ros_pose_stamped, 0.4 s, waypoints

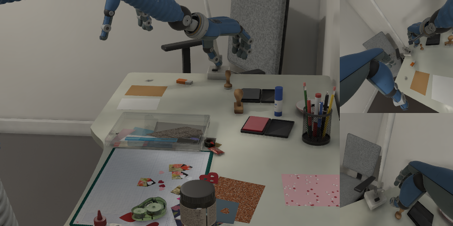R 1056 -64 859, 39 16 -91, 92 -15 37, 56, tips 27 34 198, 37 116 199, 7 116 200, -22 116 194. L 761 150 973, 0 0 -100, -100 0 0, 154, tips 26 17 196, 37 -167 199, 7 -168 200, -22 -169 194. Camera -228 -1596 1520, 51 76 -41, 82 -57 -5
right_pose: {position: {x: 1.0558, y: -0.0639, z: 0.8593}, orientation: {x: 0.732, y: 0.647, z: 0.204, w: 0.072}}
right_gripper: {position: 0.0558}
right_thumb: {thumb_x: 0.0266, thumb_y: 0.0340, thumb_z: 0.1980}
right_index: {index_x: 0.0368, index_y: 0.1156, index_z: 0.1995}
right_middle: {middle_x: 0.0069, middle_y: 0.1160, middle_z: 0.1999}
right_ring: {ring_x: -0.0219, ring_y: 0.1165, ring_z: 0.1937}
left_pose: {position: {x: 0.7610, y: 0.1501, z: 0.9726}, orientation: {x: 0.707, y: -0.708, z: -0.001, w: 0.001}}
left_gripper: {position: 0.1536}
left_thumb: {thumb_x: 0.0264, thumb_y: 0.0173, thumb_z: 0.1964}
left_index: {index_x: 0.0371, index_y: -0.1670, index_z: 0.1985}
left_middle: {middle_x: 0.0071, middle_y: -0.1677, middle_z: 0.1996}
left_ring: {ring_x: -0.0221, ring_y: -0.1686, ring_z: 0.1937}

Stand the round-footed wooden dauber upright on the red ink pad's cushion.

right_pose: {position: {x: 1.0505, y: -0.0703, z: 0.8652}, orientation: {x: 0.727, y: 0.656, z: 0.190, w: 0.071}}
right_gripper: {position: 0.0506}
right_thumb: {thumb_x: 0.0266, thumb_y: 0.0391, thumb_z: 0.1970}
right_index: {index_x: 0.0368, index_y: 0.1136, index_z: 0.1995}
right_middle: {middle_x: 0.0069, middle_y: 0.1140, middle_z: 0.1989}
right_ring: {ring_x: -0.0219, ring_y: 0.1125, ring_z: 0.1937}
left_pose: {position: {x: 0.7614, y: 0.1493, z: 0.9725}, orientation: {x: 0.707, y: -0.708, z: -0.001, w: 0.000}}
